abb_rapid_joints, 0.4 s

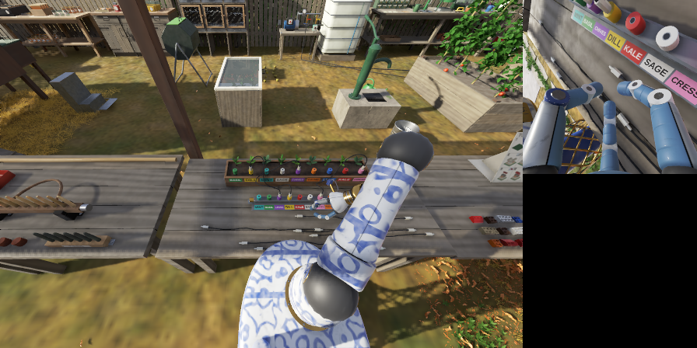R joints 34 50 -7 109 45 62 14, 396 -102 88, 3 70 -71, -2 -71 -70, 23, tips 0 -19 146, 17 10 147, -17 10 147. Torso joints 587. Base. Head 0 51. Camera 16 151 826, 63 0 -78, 0 -100 0
MoveAbsJ [34.3,50.1,-7.3,109.4,45.5,62.2,14.4], vmax, fine, tool0;
g_MoveTo 23.2;
Set_thumb [0.0,-19.1,146.2];
Set_index [17.0,10.1,146.8];
Set_middle [-17.3,9.8,146.9];
Set_torso [587.5];
Set_base [0.0,0.0,0.0];
Set_head [-0.3,51.1];

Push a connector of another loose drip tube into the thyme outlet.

MoveAbsJ [32.9,52.9,-5.1,111.2,48.3,57.5,12.4], vmax, fine, tool0;
g_MoveTo 0.0;
Set_thumb [0.0,-6.0,140.4];
Set_index [-0.3,-0.2,136.8];
Set_middle [0.0,-0.4,136.9];
Set_base [-0.2,0.0,0.0];
Set_head [-0.2,51.1];
